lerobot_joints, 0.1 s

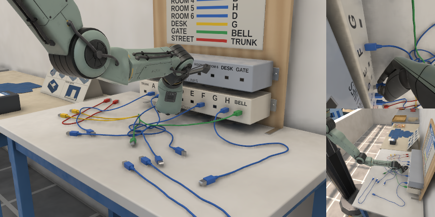R joints -18 29 58 37 -63 130, 718 350 69, 46 87 -18, -22 -9 -97, 0, tips 12 48 146, 21 70 151, 8 54 76, -13 52 67. Torso joints 757. Base. Camera 50 -609 366, 53 80 -27, 83 -56 -2
{"j1.pos": -17.6, "j2.pos": 29.4, "j3.pos": 57.8, "j4.pos": 37.2, "j5.pos": -63.1, "j6.pos": 130.1, "grip.pos": 0, "thumb_x.pos": 12.4, "thumb_y.pos": 47.8, "thumb_z.pos": 145.8, "index_x.pos": 21.2, "index_y.pos": 70.4, "index_z.pos": 151.1, "middle_x.pos": 8.0, "middle_y.pos": 54.4, "middle_z.pos": 75.8, "ring_x.pos": -13.4, "ring_y.pos": 52.0, "ring_z.pos": 67.5, "t1.pos": 757.5, "forward.pos": 0.0, "left.pos": 0.0, "turn_left.pos": 0.0}

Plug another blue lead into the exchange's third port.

{"j1.pos": -18.0, "j2.pos": 31.7, "j3.pos": 54.6, "j4.pos": 37.3, "j5.pos": -61.3, "j6.pos": 129.8, "grip.pos": 0, "thumb_x.pos": 24.4, "thumb_y.pos": 80.7, "thumb_z.pos": 130.3, "index_x.pos": 29.8, "index_y.pos": 28.9, "index_z.pos": 129.6, "middle_x.pos": 7.9, "middle_y.pos": 53.9, "middle_z.pos": 76.3, "ring_x.pos": -13.3, "ring_y.pos": 52.0, "ring_z.pos": 67.4, "t1.pos": 757.5, "forward.pos": 0.1, "left.pos": 0.0, "turn_left.pos": 0.0}
